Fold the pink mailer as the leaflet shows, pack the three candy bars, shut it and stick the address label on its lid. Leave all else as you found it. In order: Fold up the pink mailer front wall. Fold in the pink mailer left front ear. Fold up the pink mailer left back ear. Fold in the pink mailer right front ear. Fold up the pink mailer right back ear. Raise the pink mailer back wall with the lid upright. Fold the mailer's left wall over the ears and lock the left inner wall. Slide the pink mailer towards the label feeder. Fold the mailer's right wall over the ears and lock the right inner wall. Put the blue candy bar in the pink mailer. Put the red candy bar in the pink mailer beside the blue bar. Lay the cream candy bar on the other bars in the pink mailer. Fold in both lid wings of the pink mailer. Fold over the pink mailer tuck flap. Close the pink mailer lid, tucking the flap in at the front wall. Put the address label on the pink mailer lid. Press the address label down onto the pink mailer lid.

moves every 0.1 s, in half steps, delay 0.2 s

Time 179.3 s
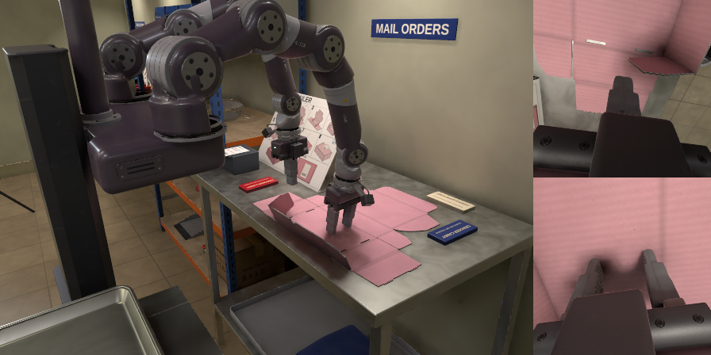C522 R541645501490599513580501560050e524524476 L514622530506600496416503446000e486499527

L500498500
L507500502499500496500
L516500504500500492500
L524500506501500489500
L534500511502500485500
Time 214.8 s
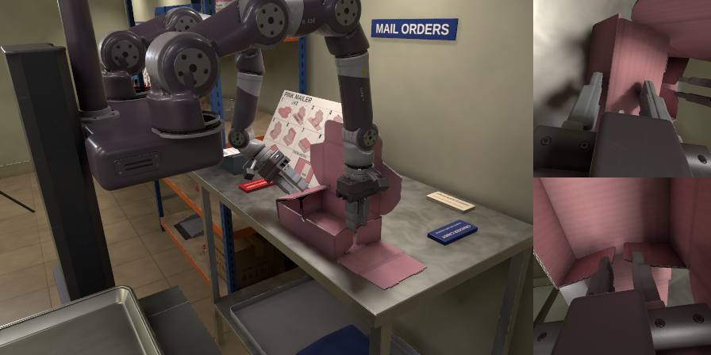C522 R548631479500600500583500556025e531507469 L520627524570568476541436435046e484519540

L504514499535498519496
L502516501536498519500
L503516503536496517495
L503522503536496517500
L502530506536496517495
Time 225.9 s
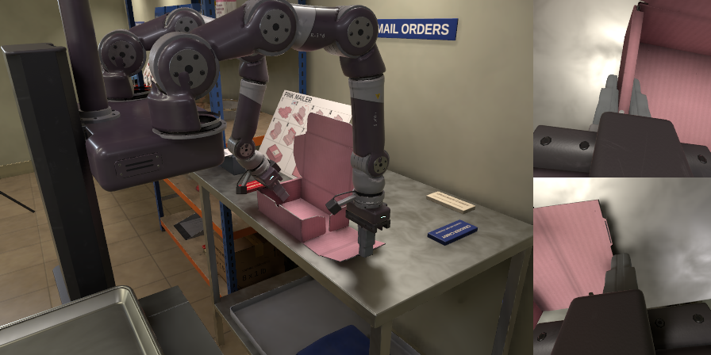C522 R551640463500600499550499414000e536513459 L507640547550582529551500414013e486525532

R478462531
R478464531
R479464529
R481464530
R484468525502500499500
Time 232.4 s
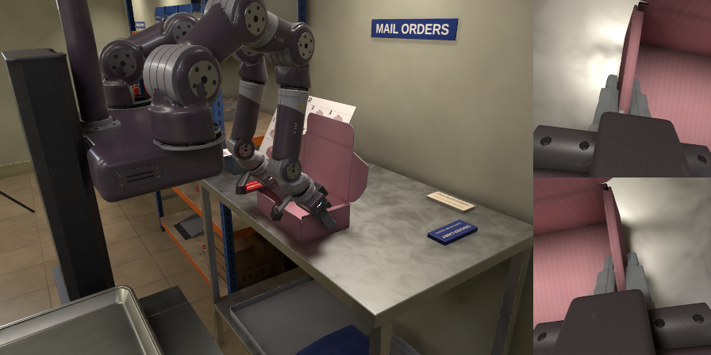C522 R534640496549582529551500414013e511523485 L507640547550582529550500414013e486525532

hold
hold
hold
hold
R502506501500500500509
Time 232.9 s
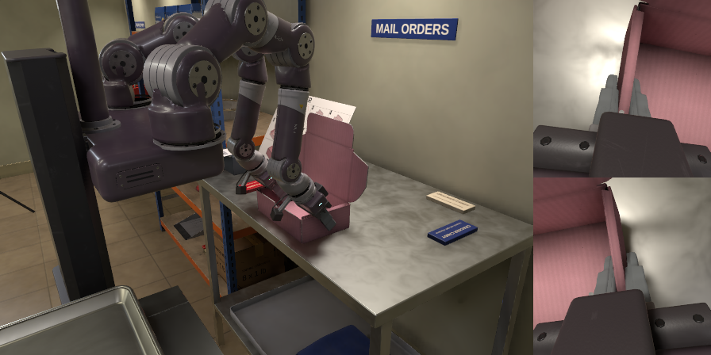C522 R534640496549582529551500414013e511523485 L507640547550582529550500414013e486525532

R501508504
R501510504
R501512504
R501518504
R501522504
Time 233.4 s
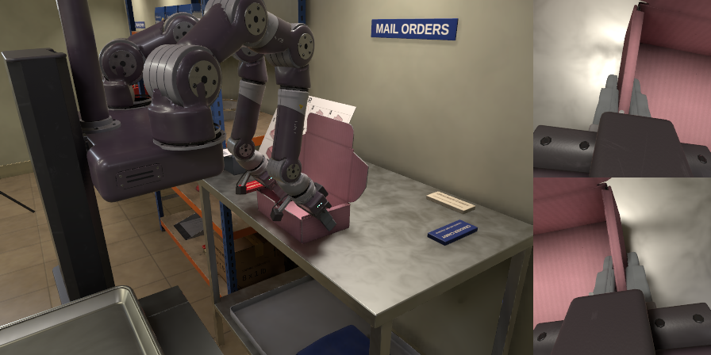C522 R534640496549582528550500414014e510524485 L507640547550582529550500414013e486525532

R499524504
R499526504
R499524504
hold
hold
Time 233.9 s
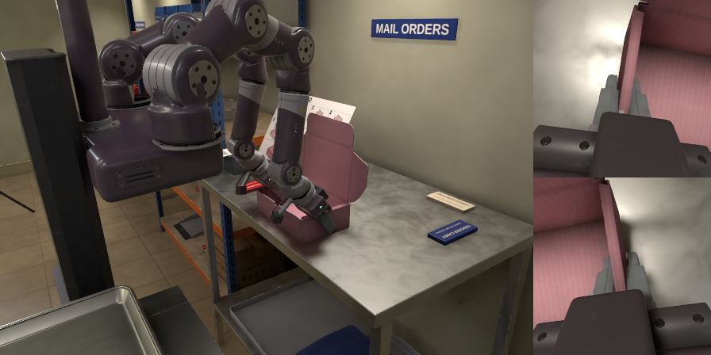C522 R534642496548583527550499414015e511525485 L507640547550582529550500414013e486525532

hold
hold
R502518506
R502518506503498495500
R503518503500498492500
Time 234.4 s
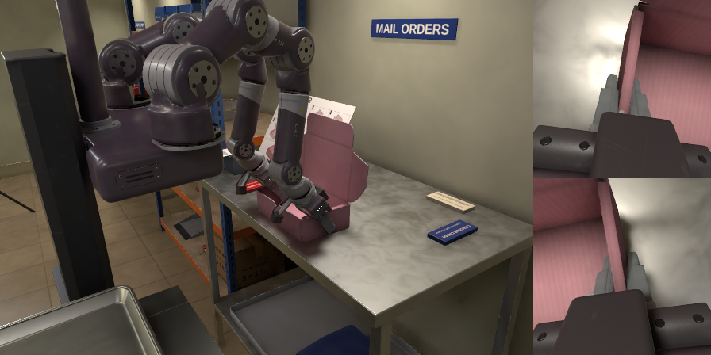C522 R534643496548584527550500413015e511525485 L507640547550582529550500414013e486525532

R505518503497498488500
R507516502498498484500
R509516502497500482500
hold
R509516502500502484512
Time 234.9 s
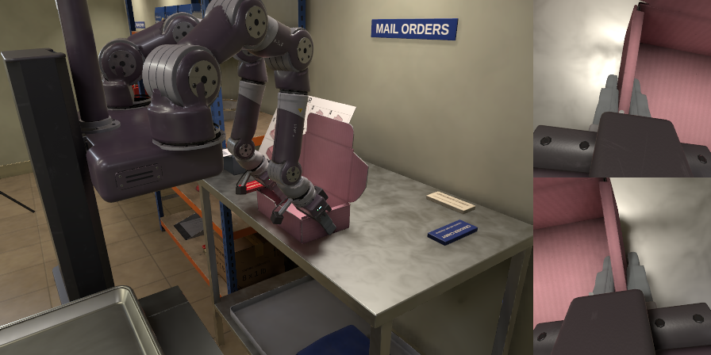C522 R535643496550583526551496414015e510526486 L507640547550582529550500414013e486525532

R512514499495500476500
R514512498492502473500
R510514499497502480500
hold
hold
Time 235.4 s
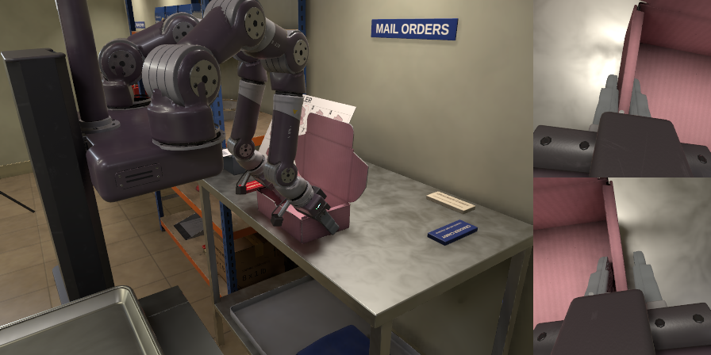C522 R536642496556580522551487415028e507527488 L507640547550582529550500414013e486525532

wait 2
R505516503506502492503
R501510504508502500500
R497504505512502507500
R497498505513504511500
R497494505513502511500
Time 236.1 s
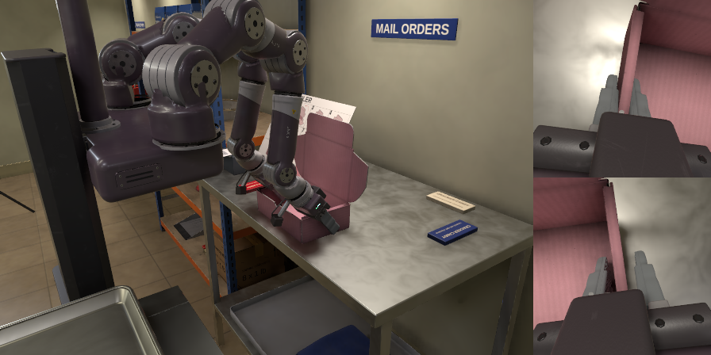C522 R535642496554581523551490415031e509526487 L507640547550582529550500414013e486525532

hold
hold
hold
hold
hold
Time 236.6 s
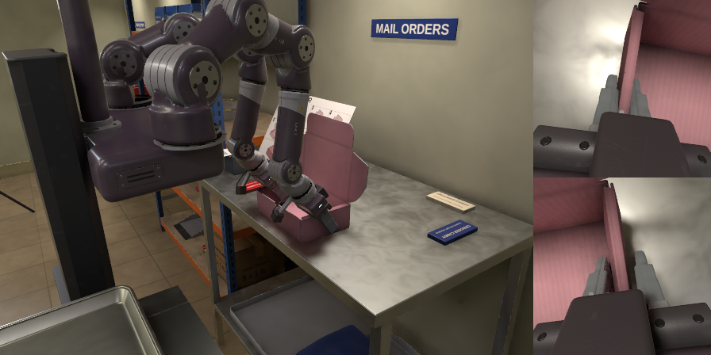C522 R535641497549583528551499414031e511524485 L507640547550582529550500414013e486525532

R502500499
hold
R501500498
hold
hold
R500498500500500500486
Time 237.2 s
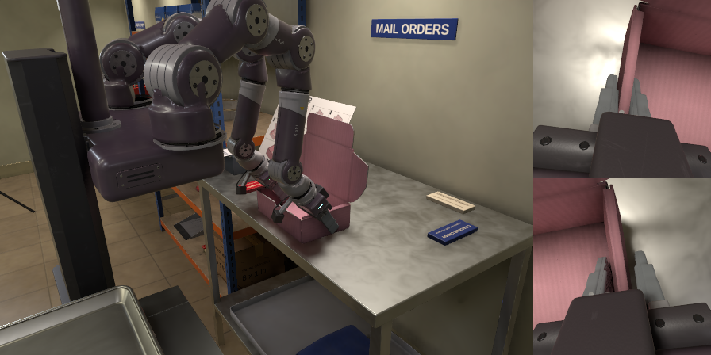C522 R535641497549582529551500414031e511525485 L507640547550582529550500414013e486525532

R500494500
hold
hold
R499500498500502500483
hold
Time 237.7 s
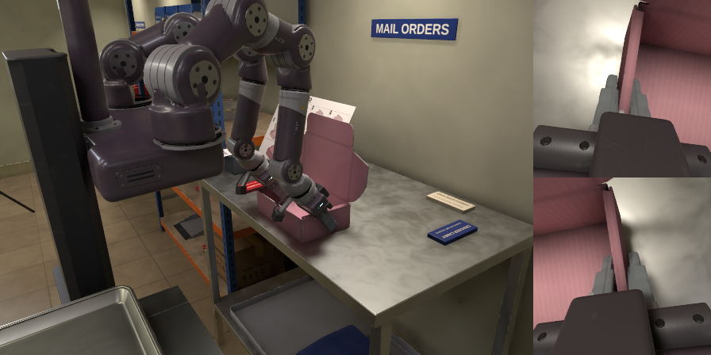C522 R535640497549582529551500414017e511524485 L507640547550582529550500414013e486525532

R498498499500500500500
hold
hold
hold
R500500500500500500509
hold
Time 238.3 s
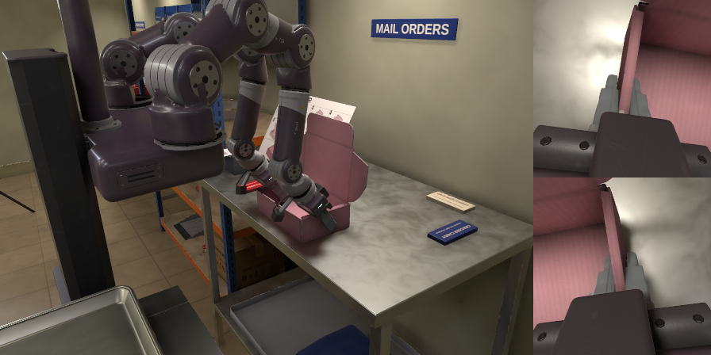C522 R535640497549582528550499414012e511524485 L507640547550582529550500414013e486525532

R498502501
R498504501
R498506501500500500500
R498512501
R498520501
R497524503
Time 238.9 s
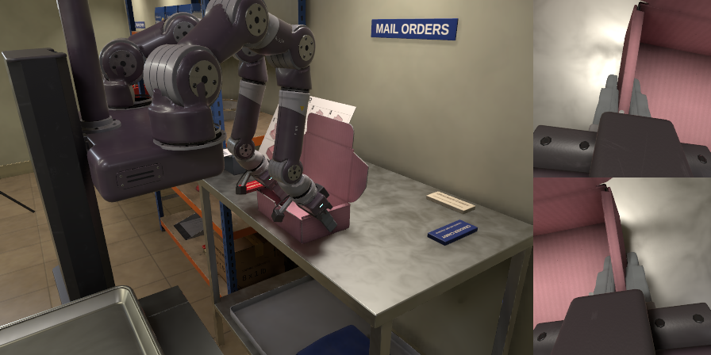C522 R535641497549582528550500414014e511525485 L507640547550582529550500414013e486525532

R497526503
hold
R499520504
hold
hold
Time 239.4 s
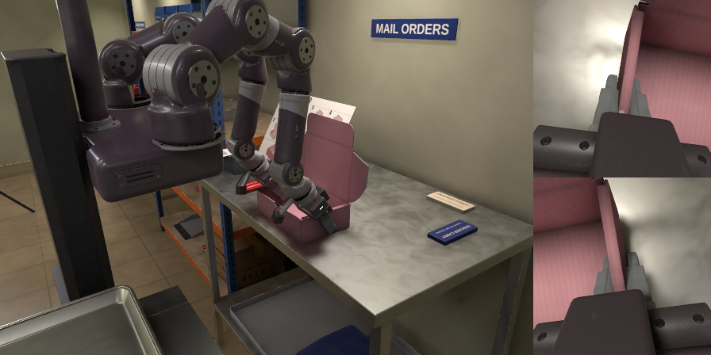C522 R535643497548584527550500413014e511526485 L507640547550582529550500414013e486525532

R501518502500498492500
R502520501497498488500
R504520501496498485500
R506520498497500482500
hold
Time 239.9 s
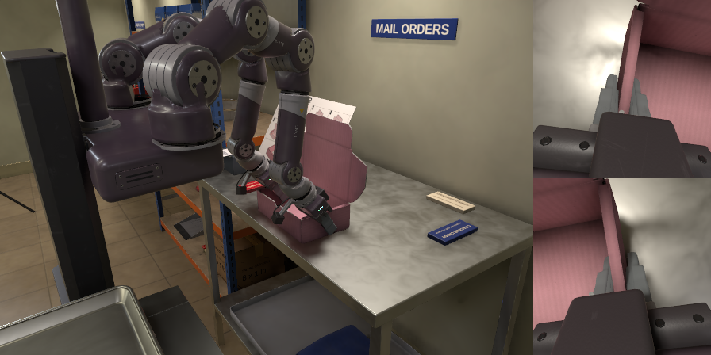C522 R535643496549583526551497414014e510526486 L507640547550582529550500414013e486525532

R506520500500500485512
R508518498496500478500
R512516497494500473500
R510516497
R506520498500502484500
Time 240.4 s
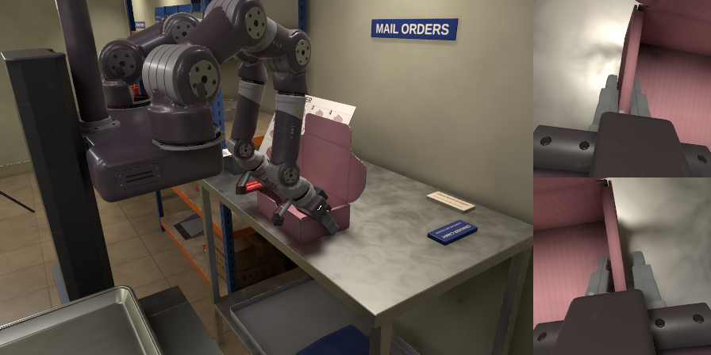C522 R536642496555580523551489415027e508527488 L507640547550582529550500414013e486525532

hold
hold
hold
R504520501506502490503
R501514502508502498500
R497506503512502505500
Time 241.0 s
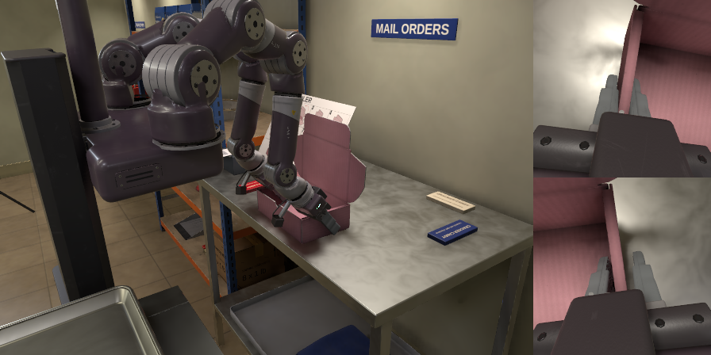C522 R536642496556580522551487415027e508527488 L507640547550582529550500414013e486525532

R497498505515502508500
R495492504513502509500
R497492503510502506500
hold
R500498500
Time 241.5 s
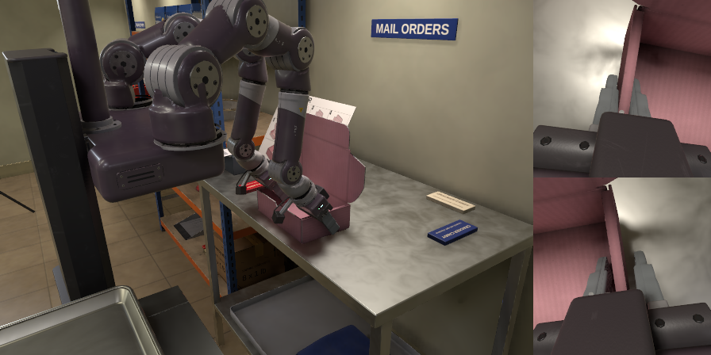C522 R535641497549583527551499414030e511524485 L507640547550582529550500414013e485525532

hold
L501506498500500500517
R501502498500498500500 L501504498
R503498497 L503496497500498500500
R503474497 L501466496
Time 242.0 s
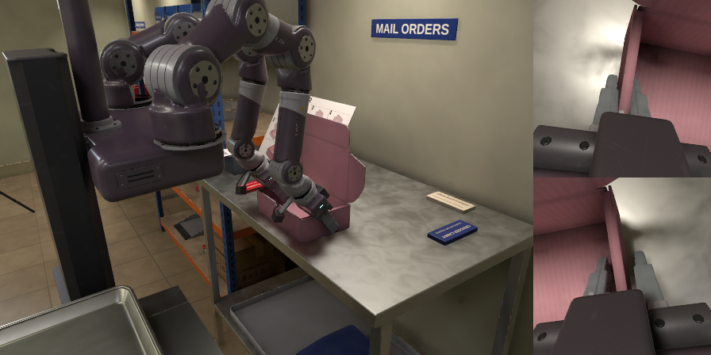C522 R535641497549583529551500414030e511525484 L507641547550582529550500414030e486525531

R499444496 L499438496
R497420497 L496416499
R500410492 L493408504499498502500
R509430460 L476432517493496510500
R520462424498500501500 L455466533486494523540
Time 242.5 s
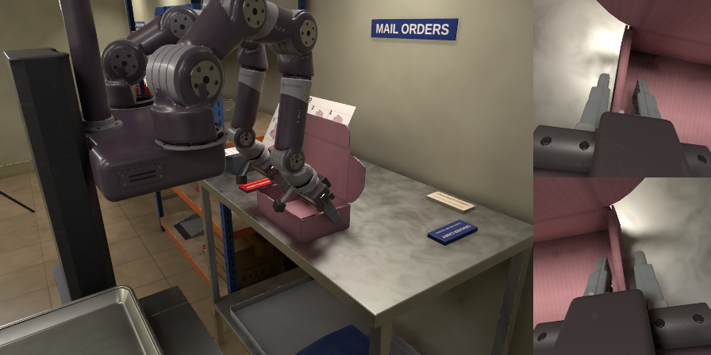C522 R536629496548583529551500414030e510509481 L507627546550582529551500414030e483508530

R531484402 L442486545481492530540
R537492394498500501540 L438494553480492531540
R551496402498500501540 L442496568480492531515
R566494423498500501540 L448498581480492531500
R562496462 L465502574484496525500
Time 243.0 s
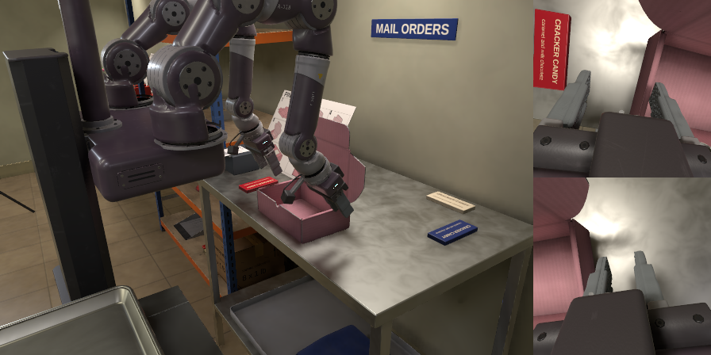C522 R543621475547583529552500414053e523503458 L495620557529594519556499417078e472496546

R551496496 L483508559491500519500
R547496514500502500500 L492510554494502514500
R546496516 L495510549493502512500
R553498518 L492520546491504513500
R575496531498500501500 L486552546490504515500
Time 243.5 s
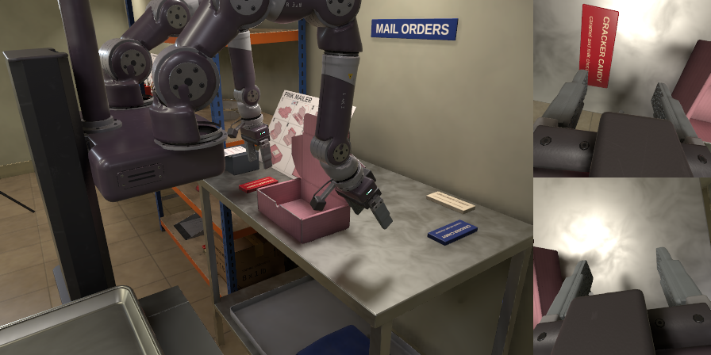C522 R559620469547584528551500414078e527502451 L489621574510599509557501418078e467498557

R595496542 L482566538490504515500
R605494547499500502500 L489542522494502508500
R595494542 L495512505
R575494531
R558494521
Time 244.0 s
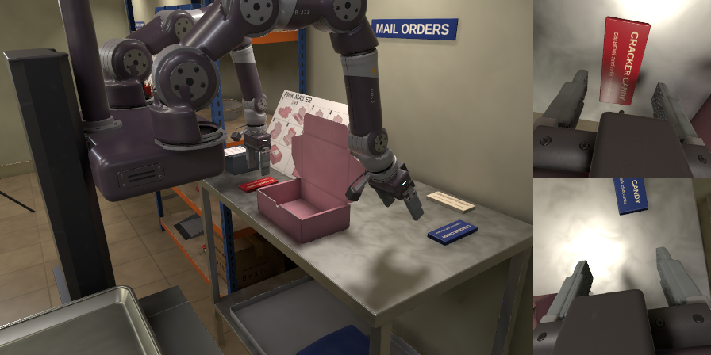C522 R582620479546585527552500414078e532506455 L487632584500600500555500416078e467510564

R552494521499502498500
R548496522
R538500518500500500500
R531504514
R529504513
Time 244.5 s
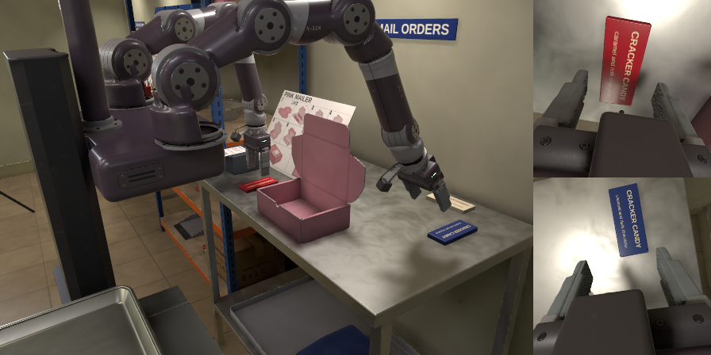C522 R597619486546585526551499414078e536512458 L486632583500600501555500416078e467510564

R529504513500500500500
R529504513
R529506513501500502500
R541530511
R550568507
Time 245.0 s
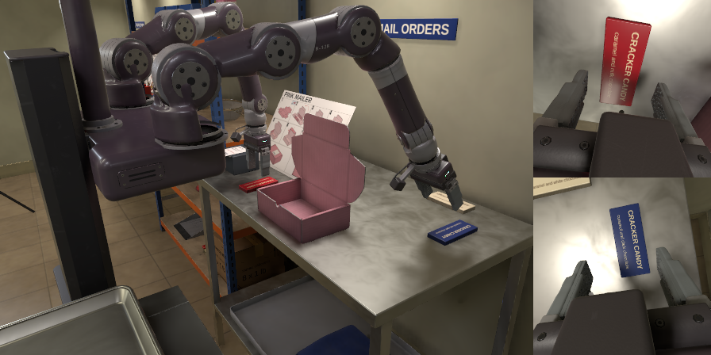C522 R606621490546585527551499414078e538518459 L487631583500600501555500416078e467509565

R539566499
R521536494e499566496
Re502518501
hold
hold
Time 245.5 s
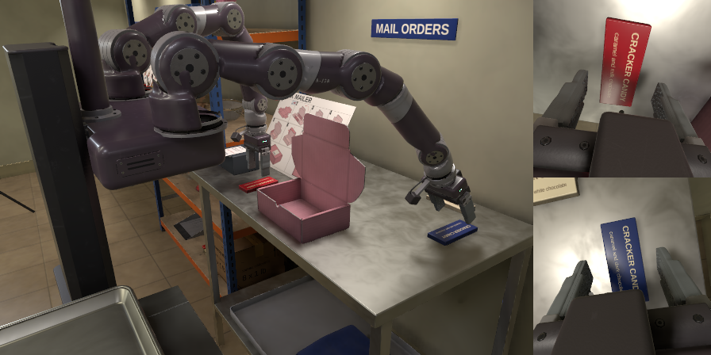C522 R614632491545585527551500414078e539536458 L487632583500600501555500416078e467510564

hold
hold
hold
R493498496 L498500499
hold
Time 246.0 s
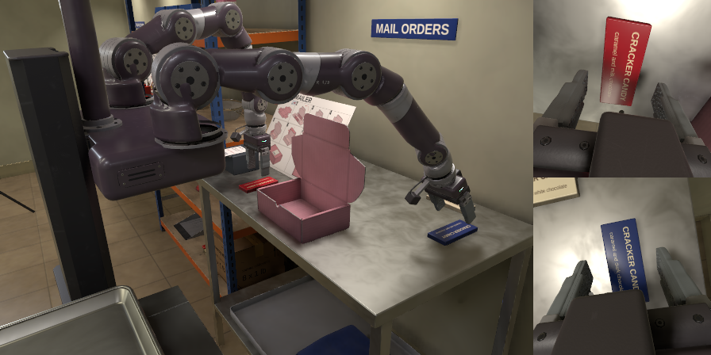C522 R614631491545585527551500414078e539535458 L487632583500600501555500416078e467510564

hold
hold
hold
R491520498
R487542497
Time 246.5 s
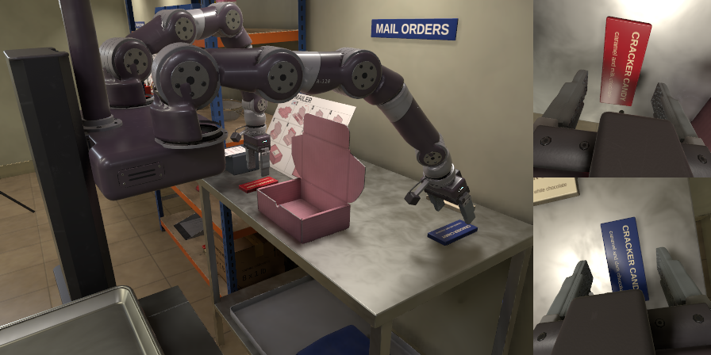C522 R614631491545585527551500414078e539535458 L486632583500600501555500416078e467510564

R488548495
R491538496
R493530498
R495524497
R495512497
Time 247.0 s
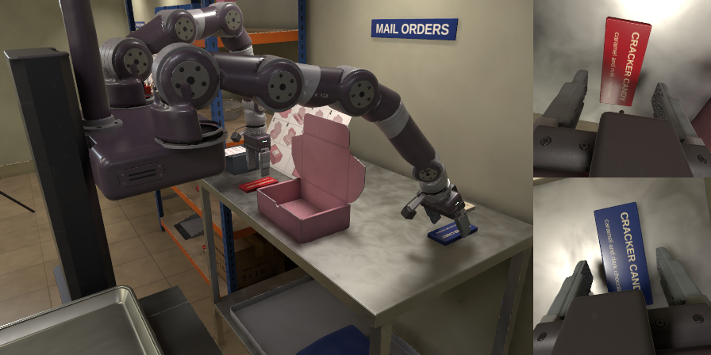C522 R612642491545585527551500414078e538545458 L486632583500600501555500416078e467510564

R498502499
hold
hold
R495496497
R495496497500500500497
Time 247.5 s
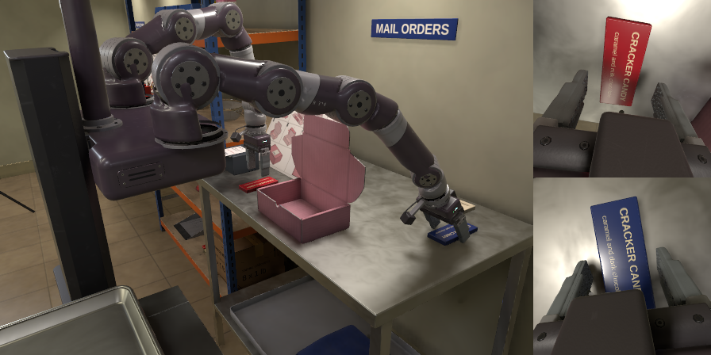C522 R612644491545585527551500414078e537548458 L486632583500600501555500416078e467510564

hold
hold
R495498497500500500497
hold
R496498499500500500497
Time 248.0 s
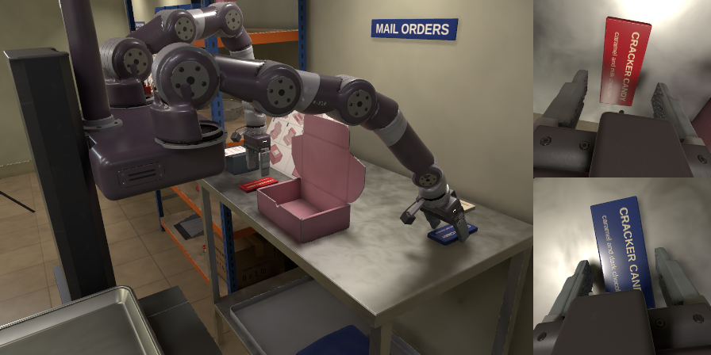C522 R612644491545585527551500414072e537548458 L486632583500600501555500416078e467510564

R498496499
R497496497500500500497
hold
R495498497500500500497
hold
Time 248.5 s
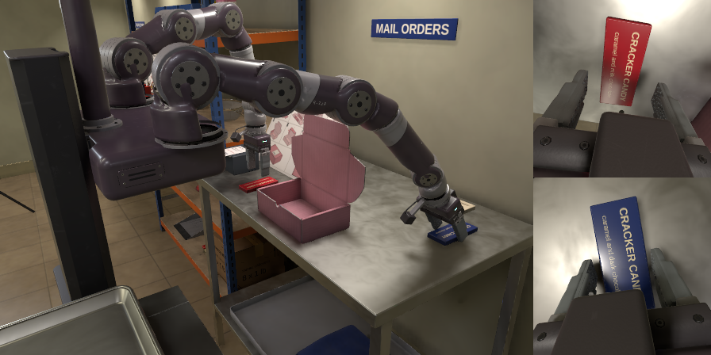C522 R612644491545585526551500414066e537548458 L486632583500600501555500416078e467510564

R496496499500500500497
hold
R496496499500500500497
hold
R497498497500500500497
